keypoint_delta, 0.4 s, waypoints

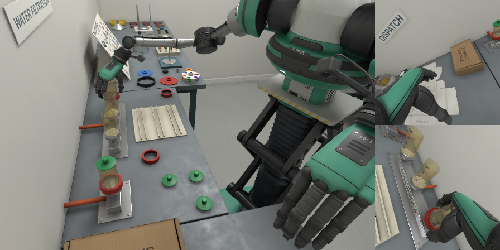R -301 495 869, -8 100 5, -63 -1 -77, 67, tips 15 6 125, 21 87 125, 4 88 126, -12 88 122, -28 90 109. L 191 298 207, -1 100 -1, 82 1 57, 96, tips 15 12 123, 21 -106 124, 4 -106 125, -13 -107 122, -28 -104 102. Camera 585, 2 60 80, 100 -3 0

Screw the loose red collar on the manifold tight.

R501502513440502505554499457t500500500i500500500m500500500r500500500l500500500 L499500500
